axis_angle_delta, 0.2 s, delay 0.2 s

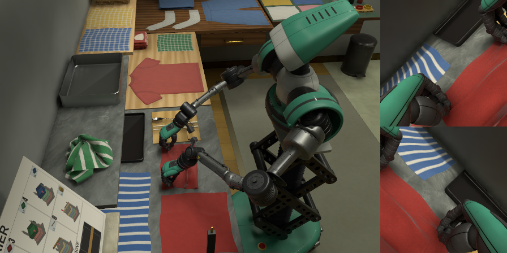R 548 -108 28, -2 -1 -100, 98 19 -2, 0, tips 15 46 122, 21 55 125, 4 54 124, -12 51 122, -27 53 109. L 545 89 27, 0 0 -100, -98 22 1, 0, tips 15 -45 123, 21 -53 125, 4 -51 125, -13 -51 122, -28 -53 109. Base. Camera 544 1078 1210, -6 -75 -66, -100 8 0

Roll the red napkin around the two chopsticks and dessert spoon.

right position: -0.1 0.0 0.5; rotation: -0.16 -0.98 0.10 0.2; thumb: 0.0 -0.1 0.2; index: 0.0 -0.5 0.0; middle: 0.0 -0.2 0.2; ring: 0.0 -0.1 0.0; little: 0.0 -0.1 0.0
left position: 0.1 -0.1 0.4; gripper: 0.5; thumb: 0.0 0.9 0.1; index: 0.1 -0.4 0.0; middle: 0.0 -0.6 0.1; ring: 0.0 -0.6 0.0; little: -0.1 -0.6 0.0
base: 0.0 0.0 0.0
